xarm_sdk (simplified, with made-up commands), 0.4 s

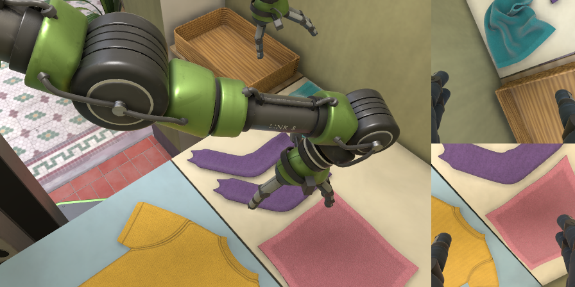R 643 -227 169, 0 0 -100, 100 0 0, 126, tips 0 -75 146, 12 74 147, -12 74 147. L 728 220 204, 48 0 -88, -88 0 -48, 126, tips 0 75 145, 12 -74 147, -12 -74 147. Base. Camera 465 -535 776, 6 60 -79, 99 -10 0
right.set_servo_cartesian([643.1, -227.4, 168.6, -179.9, -0.1, 90.0])
right.set_gripper_position(850)
right.move_thumb(0.0, -74.8, 145.6)
right.move_index(11.5, 73.6, 146.8)
right.move_middle(-11.5, 73.6, 146.8)
left.set_servo_cartesian([727.6, 219.7, 204.4, -151.4, 0.1, -90.0])
left.set_gripper_position(850)
left.move_thumb(0.0, 75.2, 145.4)
left.move_index(11.5, -74.1, 146.5)
left.move_middle(-11.5, -74.1, 146.5)
base.move(0.0, 0.0, 0.0)

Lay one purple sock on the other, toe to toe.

right.set_servo_cartesian([644.5, -217.1, 164.7, -181.4, -1.7, 93.5])
right.set_gripper_position(819)
right.move_thumb(0.0, -66.7, 148.6)
right.move_index(11.5, 67.5, 148.8)
right.move_middle(-11.5, 67.5, 148.8)
left.set_servo_cartesian([725.8, 218.7, 203.8, -151.9, 1.1, -92.1])
left.set_gripper_position(828)
left.move_thumb(0.0, 68.0, 148.5)
left.move_index(11.5, -67.9, 148.6)
left.move_middle(-11.5, -67.9, 148.6)
